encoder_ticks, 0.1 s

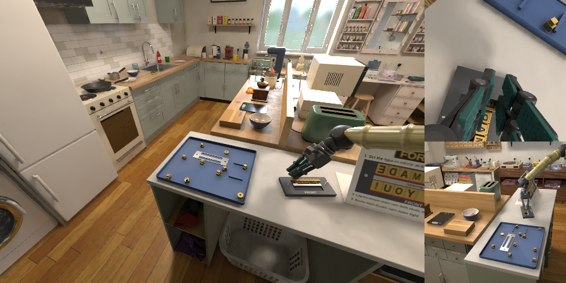R joints 143 61 17 109 -36 -50 -82, 652 -372 964, 1 54 -84, 100 -3 0, 13. Torso joints 642. Base. Camera 138 -2 1507, 81 0 -59, -1 -100 0
3673,2738,2244,3288,1641,1477,1119,13,642,0,0,2048

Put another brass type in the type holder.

3671,2738,2243,3288,1639,1476,1115,9,642,0,0,2048
